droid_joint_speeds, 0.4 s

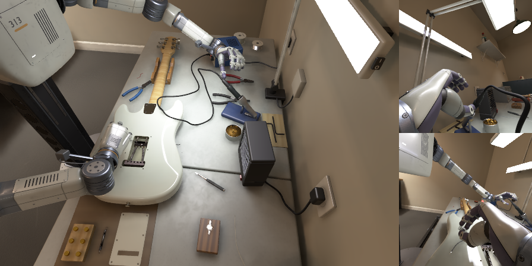R joints 43 54 -63 97 139 -70 -65, 383 -129 110, -49 49 -72, 11 86 50, 8, tips 16 34 124, 24 57 126, 6 57 125, -10 43 55, -22 42 51. L joints 62 43 -90 46 32 65 75, 688 247 164, 31 -90 -31, -51 12 -85, 46, tips 15 -16 125, 21 -77 125, 4 -78 125, -12 -78 121, -28 -79 109. Torso joints 641. Base. Camera 806 -482 716, -19 58 -79, 95 31 0

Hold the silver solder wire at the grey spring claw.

[0.00, 0.00, 0.00, 0.00, 0.00, 0.00, 0.00, 1.00, 0.000, 0.000, 0.000, 0.000, 0.000, 0.000, 0.000, 0.000, 0.000, 0.000, 0.000, 0.000, 0.000, 0.000, 0.000, 0.00, 0.00, 0.00, 0.00, 0.00, 0.00, 0.00, 0.52, 0.000, 0.000, 0.000, 0.000, 0.000, 0.000, 0.000, 0.000, 0.000, 0.000, 0.000, 0.000, 0.000, 0.000, 0.000, 0.000, 0.000, 0.000, 0.000]
